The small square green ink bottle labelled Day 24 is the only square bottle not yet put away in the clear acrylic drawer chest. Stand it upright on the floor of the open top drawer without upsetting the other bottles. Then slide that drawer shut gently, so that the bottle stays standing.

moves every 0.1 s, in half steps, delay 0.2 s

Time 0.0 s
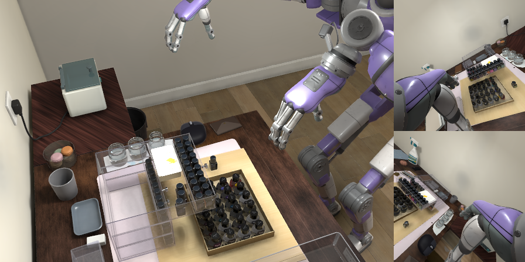C542 R488631483500600500413500451096t515488623i521606624m504606625r487607622e523622558 L543635400500600500587500550096t515512623i521394624m504394625r487393622e618612364

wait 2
Li501500500r500511501
Li502500500m501500500r500542494
Lm502500500r502564467
Li502500500r503553447
hold
Lr501503475
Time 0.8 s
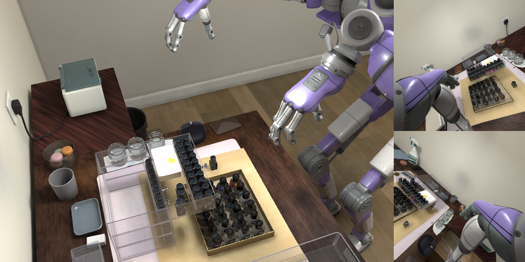C542 R488631483500600500413500451096t515488623i521606624m504606625r487607622e523622558 L543635400500600500587500550096t515512623i523394624m505394625r488448605e618612364

Lr500500492
Li500502501r500499496
L493506507498506500500t500494501i500509501m500506500r500500498
L483514520496516501500t500489501i500514501m500512500
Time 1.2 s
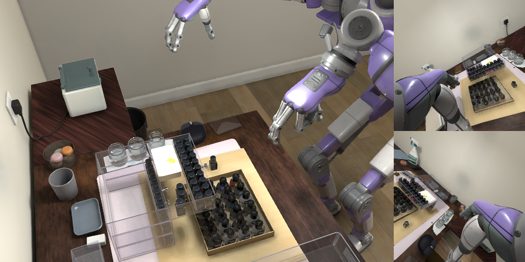C542 R488631483500600500413500451096t515488623i521606624m504606625r487607622e523622558 L543635400500600500587500550096t515512623i524395624m506394625r490460568e618612364

L474524532494526501500t500489501i500512500m500512500
L465528541492532502500t500488500i500510499m500512500
L462532546492536500500t500487500i500511500m500512500
L460534546492538500500t500487500i500512500m500512500
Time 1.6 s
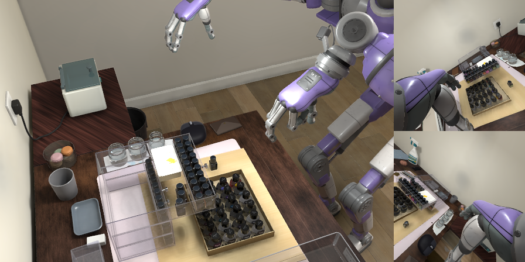C542 R488631483500600500413500451096t515488623i521606624m504606625r487607622e523622558 L539638404499600497593502538079t515501624i524409625m506405625r490460566e614614365

L460534546492540502500t500487500i500513500m500512500
L462534546490540502500t500488500i500510500m500512500
L462534548490540502500t500491500i500505500m500505500e469512516
L460534546492538502500t500498500i500503500m500505500e467510519
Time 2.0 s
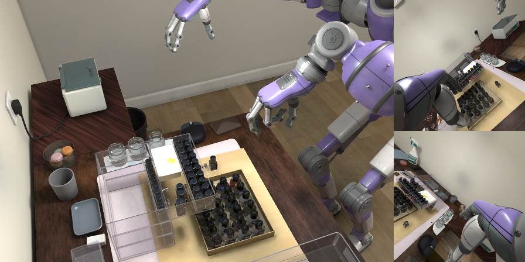C542 R488631483500600500413500451096t515488623i521606624m504606625r487607622e523622558 L531645413498600491599503511050t515486624i524423625m506420625r490460566e607618368

L460534546492538502500t500498500m500503500
L462534546492538502500t500497499i500503499m500503499r500500499
L462534546492538502500t501486497i499508499m500507498r500500497
L462536546492540502500t500498500i500501500m500501500r500500499
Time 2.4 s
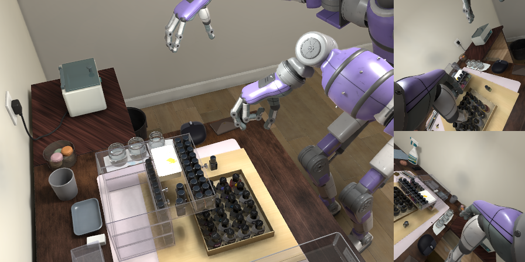C542 R488631483500600500413500451096t515488623i521606624m504606625r487607622e523622558 L523652423494599485599503484038t515481624i524428625m506427625r490460566e600621372

L462538544492538502500t501491499i500504500m500505499r500500499
L463540540490538502500t499506502i501495501m501497501r500500502
L464546535490538502500
L467550531492536502500
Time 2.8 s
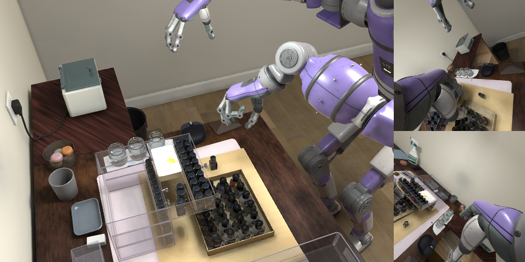C542 R488631483500600500413500451096t515488623i521606624m504606625r487607622e523622558 L515660431489598482590502457026t516472623i524432625m506431624r490460565e593625377

L466562527494528501500t500503500e476522525
L464576523e479530527
L464582515
L471584506
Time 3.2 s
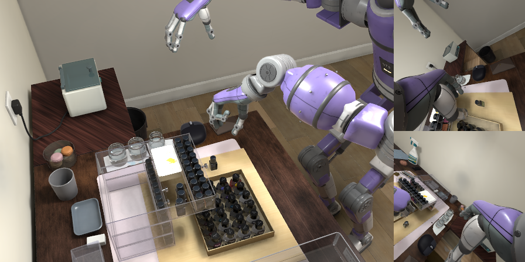C542 R488631483500600500413500451096t515488623i521606624m504606625r487607622e523622558 L507671437485597479579499438035t515478625i524428626m507428625r490460566e587629383

L479570498
L487552498
L492528500
hold
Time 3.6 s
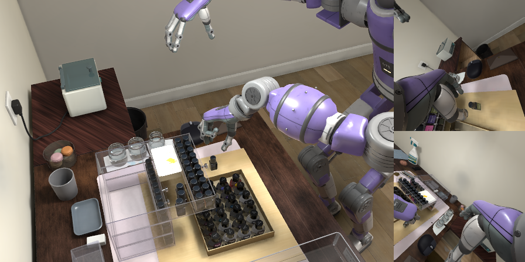C542 R488631483500600500413500451096t515488623i521606624m504606625r487607622e523622558 L502686439484597479579499438036t515478624i524428626m507428625r490460566e586637387

hold
hold
hold
hold
hold
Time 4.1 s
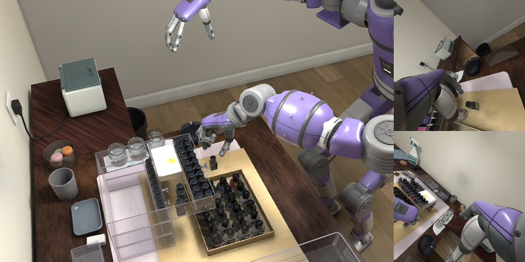C542 R488631483500600500413500451096t515488623i521606624m504606625r487607622e523622558 L501689439484597479579500438036t515478624i524428626m507428625r490460566e586638387

L496518499t500496500i500504500m500503500
L493536497t500495500i500506500m500505500
L496546499t500495500
L498540500t500496500i500506500m500505500
L500526500t500496500i500506500m500505500
Lt500496500i500506500m500505500
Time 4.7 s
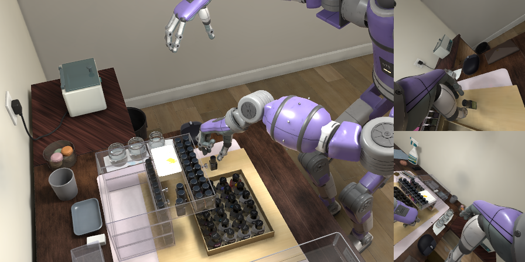C542 R488631483500600500413500451096t515488623i521606624m504606625r487607622e523622558 L500696438484597479579499438026t515474624i524433626m507432625r490460566e586642389

Lt500496500i499506500m500505500
Lt500496500i499506500m500505500
Lt500496500i500506500m500505500
Lt500498500m500505500
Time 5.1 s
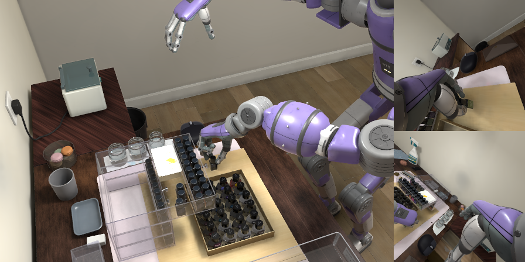C542 R488631483500600500413500451096t515488623i521606624m504606625r487607622e523622558 L500698438484597479579500438015t515469624i524440626m507438625r490460566e586643389

Lt500501500i500501499m500505500
Lt500496499i499504499m499501500
Lt501489497i499505498m499502498r500500498
Lt501486496i499506498m499502498r500500497
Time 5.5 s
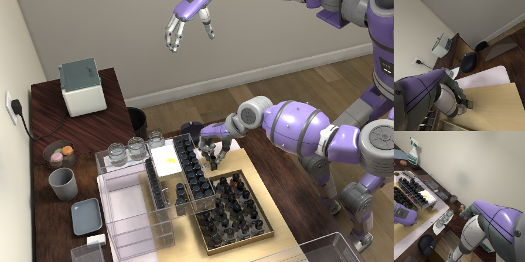C542 R488631483500600500413500451096t515488623i521606624m504606625r487607622e523622558 L500698438484597479579500438012t515470625i524443626m507443626r490460566e586643389

Lt501488497m500504498
Li498506498m500505498r500500497
L500498500r500500497
L500484500
